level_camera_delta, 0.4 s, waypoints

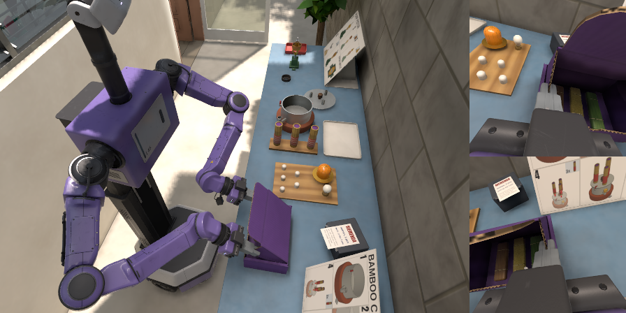R 28 912 355, 78 61 -16, -21 3 -98, 2. L 57 920 558, 90 41 -16, -16 -3 -99, 2. Base. Camera 1042, -3 77 64, 100 4 0

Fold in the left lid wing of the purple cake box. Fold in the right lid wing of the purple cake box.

R499500500500500501522 L500501500500500500498 B500500500
